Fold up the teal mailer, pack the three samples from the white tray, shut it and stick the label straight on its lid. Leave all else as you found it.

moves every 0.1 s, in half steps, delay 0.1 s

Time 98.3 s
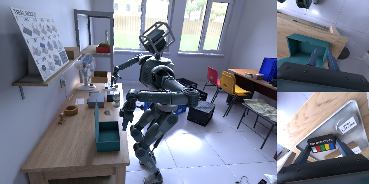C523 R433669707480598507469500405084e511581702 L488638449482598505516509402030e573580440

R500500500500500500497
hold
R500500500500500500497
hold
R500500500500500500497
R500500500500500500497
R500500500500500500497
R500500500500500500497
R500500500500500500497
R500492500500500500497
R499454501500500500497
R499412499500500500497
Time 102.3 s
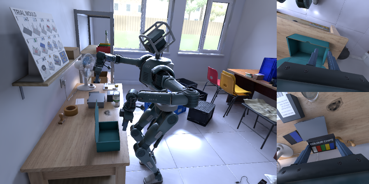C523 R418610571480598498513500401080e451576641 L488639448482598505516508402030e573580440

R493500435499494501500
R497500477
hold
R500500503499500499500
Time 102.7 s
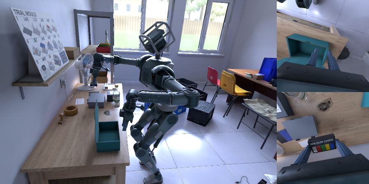C523 R416610557479598497518500402080e450575628 L488639448482598505516509402030e573580440

hold
hold
B499503500
B497507500
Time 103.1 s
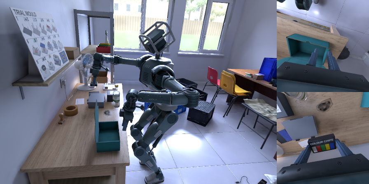C523 R416610557480598496518500402080e449575628 L488638448482598505516509402030e573580440

B495511500
B493516500
B492520500
B490525500
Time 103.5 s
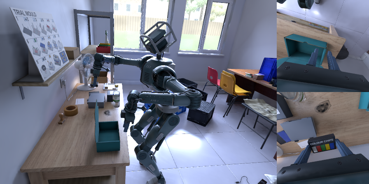C523 R419610553480598496518499402080e452575625 L490638445482598505516508402030e575580436

B488528500
B487531500
B486533500
B485535499
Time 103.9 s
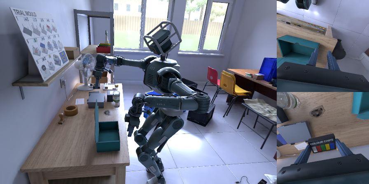C523 R426610543480598496518500402080e459575614 L497638434482598505516509402030e582580425

B485537499
B484538500
B484539500
B484539500
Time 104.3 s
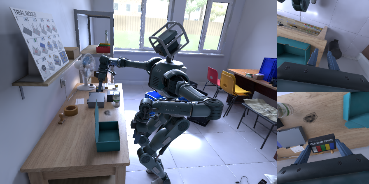C523 R435610529480598496518500402080e468575600 L506638420482598505516509402030e591580411

B484538500
B485536500
B486534500
B487531500
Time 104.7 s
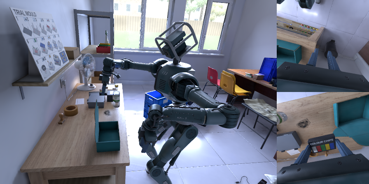C523 R444610514480598496517500402080e478575585 L516638405482598506516509402030e601580396

B488528500
B489525500
B491522500
B493517500
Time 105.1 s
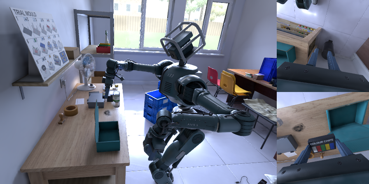C523 R452610503480598496518500402080e485575574 L523638394482598506516509402030e608580385

B495513499
B497508499
hold
hold
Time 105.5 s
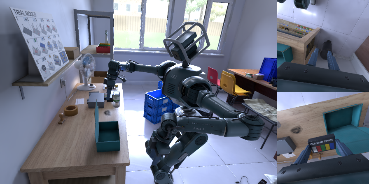C523 R455610498480598496517500402080e488575569 L526638389482598506516509402030e611580380

hold
R497536477
R493574452
R493594441
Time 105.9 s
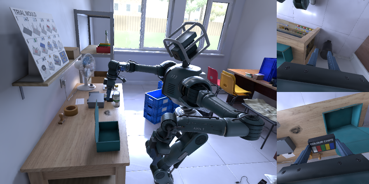C523 R455612496480598496517499401080e488576568 L526638389482598505516508402030e611580380

R491590442
R491590442
R493590441
R493590441
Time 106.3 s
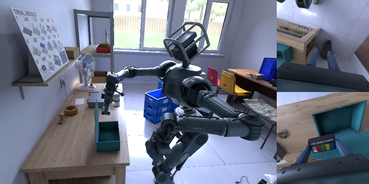C523 R453632484480598496517500401080e489585556 L526638389482598505516508402030e611580380

R493588446
R496588463
R497584480
R498582493
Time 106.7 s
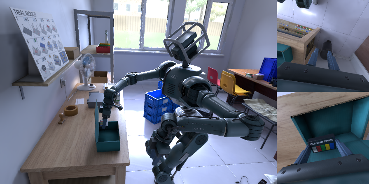C523 R452651473480598497517500401080e493593544 L526638389482598505516509402030e611580380

R500578497
R500562500
R500542500
R500520500
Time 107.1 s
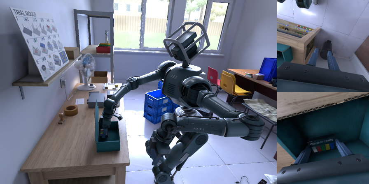C523 R451667472480598496517500401080e496601540 L526638389482598506516509402030e611580380

hold
hold
R500502500500500500512
hold
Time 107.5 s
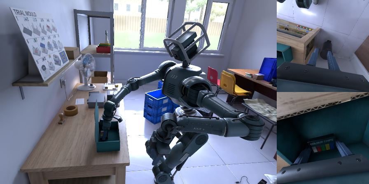C523 R451670472480598496517500402080e496602540 L526638389482598506516509402030e611580380

hold
hold
R500474500
R499428501
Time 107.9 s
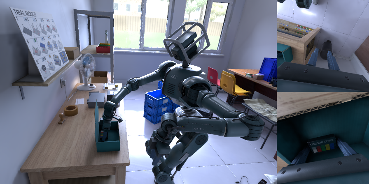C523 R451670472480598497517500402092e496602540 L526638389482598506516509402030e611580380

R499390501
R500380500e485448516
R500408500
R500456500
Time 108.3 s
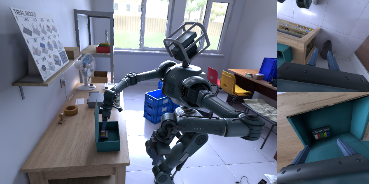C523 R451648472479598496517500402092e493593543 L526638389482598506516509402030e611580380

hold
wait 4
R501502499
hold
R500502500
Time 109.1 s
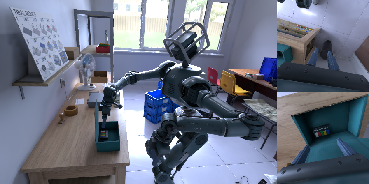C523 R451645472480598496517500402092e492591543 L526638389482598506516509402030e611580380

hold
hold
R508482541499510499497
R514462582499522499495
R513452603497526497500
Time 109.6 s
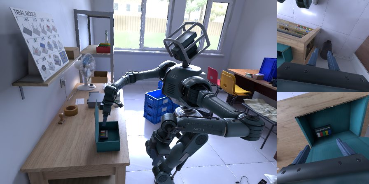C523 R452643477480598497513499401087e491590547 L526639389482598506516509402030e611580380

R516452603498528496500
R517454601498528496500
R517454601498526496496
R516452603498526496500
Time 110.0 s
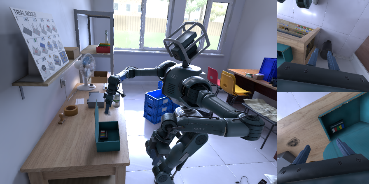C523 R456633499481598499493497400083e488587568 L526639389482598506516509402030e611580380

R515450600498526496500
R512444592498526496500
R505434582500522497497
R498418567500518497500
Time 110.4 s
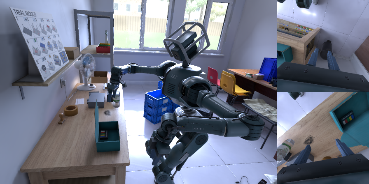C523 R458622518483599500475496403080e491583586 L526638389482598506516509402030e611580380

R493406554501516496500e512442531
R490400546500514497500e516418526
R488402544500514497500e520414522
R487400546500512497500e525414518
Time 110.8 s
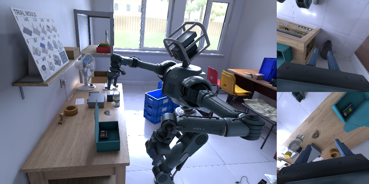C523 R457603530485599501465496406080e494571594 L526639389482598506516509402030e611580380

R487398546501512499497e529414513
R488400544500512500500e530420509
R488402544499514499497e533424503
R489408550500514497500e537426502
